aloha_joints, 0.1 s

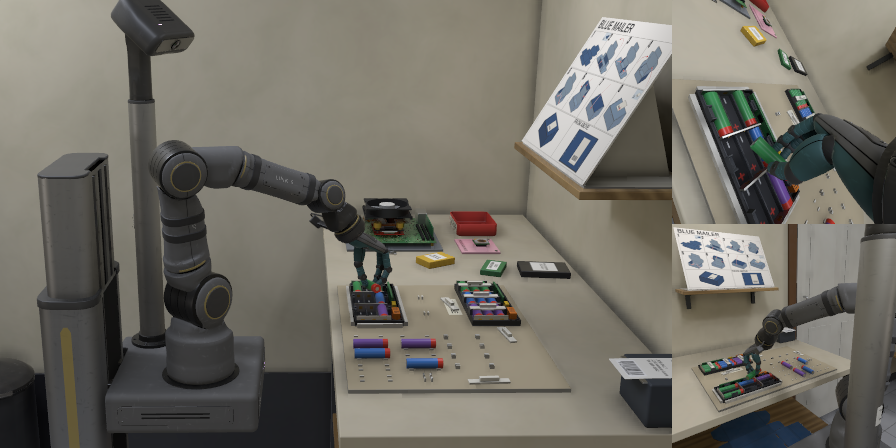R joints -49 -18 -24 128 -24 34 17, 400 129 72, 2 -9 -100, 93 36 -1, 12, tips 13 27 104, 21 51 106, 5 51 105. Torso joints 386. Base. Camera 264 -1561 668, 3 96 -27, 100 -3 1
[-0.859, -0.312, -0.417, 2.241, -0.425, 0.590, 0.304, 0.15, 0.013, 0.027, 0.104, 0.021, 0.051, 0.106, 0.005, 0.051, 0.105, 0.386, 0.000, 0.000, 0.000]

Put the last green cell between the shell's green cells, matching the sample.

[-0.783, -0.104, -0.103, 2.102, -0.644, 0.730, 0.938, 0.00, 0.015, 0.043, 0.099, 0.019, 0.043, 0.103, 0.005, 0.043, 0.102, 0.386, 0.000, 0.000, 0.000]
